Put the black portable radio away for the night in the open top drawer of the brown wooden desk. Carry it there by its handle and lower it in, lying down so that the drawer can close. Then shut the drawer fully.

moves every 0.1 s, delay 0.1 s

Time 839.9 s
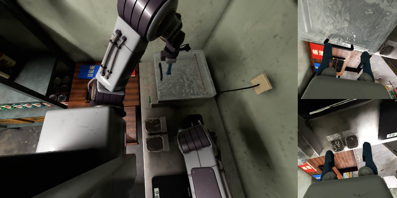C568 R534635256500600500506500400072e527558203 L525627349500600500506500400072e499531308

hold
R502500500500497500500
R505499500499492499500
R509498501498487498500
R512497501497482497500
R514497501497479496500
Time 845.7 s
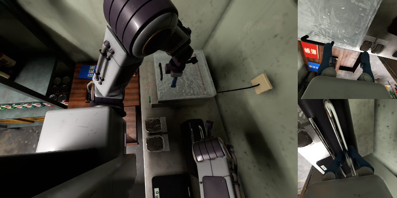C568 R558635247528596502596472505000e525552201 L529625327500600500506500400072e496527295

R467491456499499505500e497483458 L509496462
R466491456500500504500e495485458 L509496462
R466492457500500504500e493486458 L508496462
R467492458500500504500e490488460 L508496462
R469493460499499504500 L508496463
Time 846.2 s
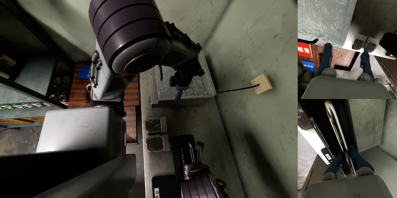C568 R543632228522597502597478505000e524545182 L533623310500600501506500400072e494526286

R474493466499499504500 L507497468
R480494474 L506497475
R489495486 L504498486
R495497494500500501500 L502499494
hold
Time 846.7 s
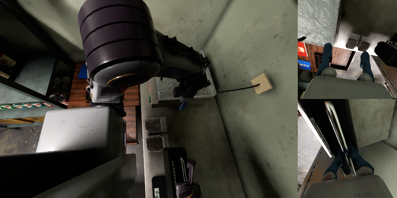C568 R534630216518598501598482507000e520542169 L535622299500600500506500400072e491526280

hold
hold
hold
B499500504
B497501510
B494501518
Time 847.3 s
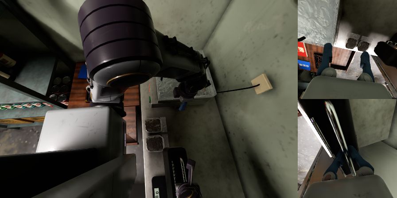C568 R534631216518598501598482507000e520542169 L535622298500600500506500400072e491526280

L500500500 B491502525
B489502533
B487502540
B486503546
B484503552
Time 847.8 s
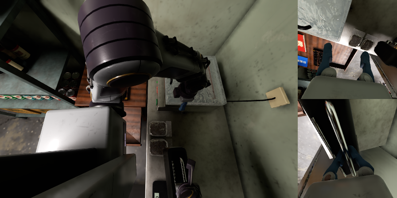C568 R534631216518598501598482507000e520542170 L535622298500600500506500400072e489526280

B481503558
B479503563
B478504567
B477504571
B476504575
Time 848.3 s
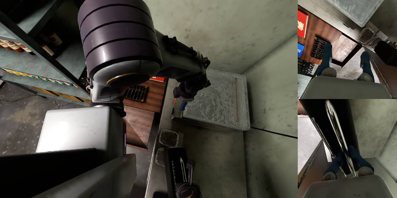C568 R533631216518598501598482507000e521542171 L535622298500600500506500400072e489526281

B475503579
B474503581
B473504582
B473504583
B473504584
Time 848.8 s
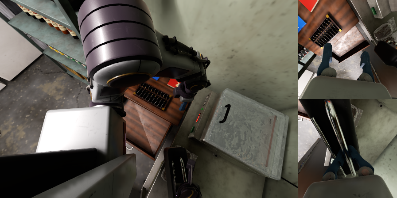C568 R534631216518598501598482507000e520542169 L535622298500600500506500400072e491526280

B473504584
B473504582
B474504580
B475504578
B476504575
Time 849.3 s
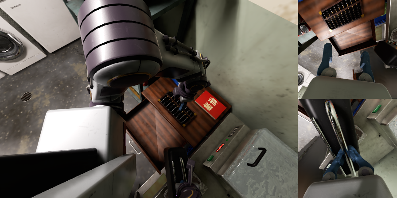C568 R533631216518598501598482507000e520542169 L535622298500600500506500400072e491526280

B477503572
B478503567
B480503562
B482503557
B483503552
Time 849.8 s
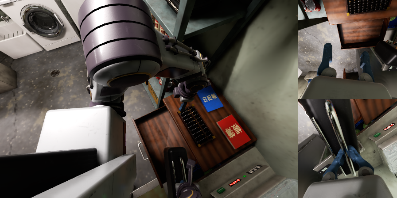C568 R533631216518598501598482507000e521542171 L535622298500600500506500400072e489526281

B485503545
B488503538
B490502532
R501496499 B492501525
B494501517
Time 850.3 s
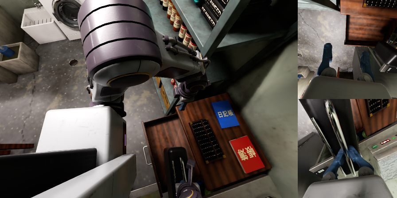C568 R534631216518598501598482507000e520542169 L535622298500600500506500400072e491526280

B497501510
hold
hold
hold
hold
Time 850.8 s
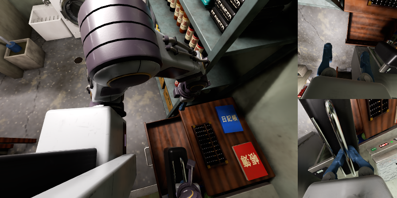C568 R533630216518598501598482507000e520542169 L535622298500600500506500400072e491526280

hold
R504508503500499500500 L495513496500499500500e504501506
R508519506500497500500 L490527491500498500494e510503507
R512532510500496500500 L484542486500497500500e519508509
R514538512500495500500 L481550484500497500490e528513508
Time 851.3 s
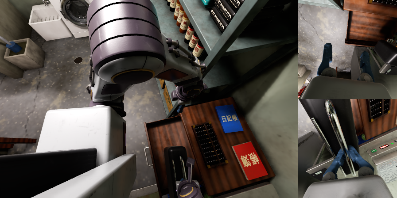C568 R535635217518598501598482509000e522544171 L533628296500600500508500400069e493526281

R515543513500495500500 L478555482500497500500e535520505
R516544513501495500500 L477556482500496500496e539526507
R516545513501495500500 L477557481500496499500e542534502
R516545513501495500500 L478557481500496499495e543541501
R516544512500495500500 L478557481500496499500e543548501
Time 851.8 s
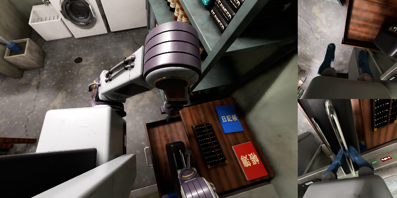C568 R542656223517599503597483516000e532558180 L523653289500600500514500401056e508536284

R515543511500495500500 L478557481499496500496e540554501
R513542508 L478557480499497500500e536559501
R512541506 L478557479500497500500e530565499
R511540504 L480557478500497499500e525567503
R510539503 L483557477e517569498
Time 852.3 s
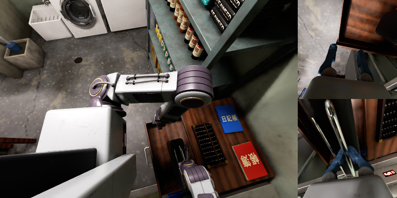C568 R548677227517599503596483521000e537575188 L514679280499600500519500402050e526561283

R510536502 L484556477500498499500e510569497
R510532502 L485555477e503565495
R512526502 L488549481500499500500e499558502
R512521503 L492542487e496548504
R510517503 L495536494500499500500e494539502
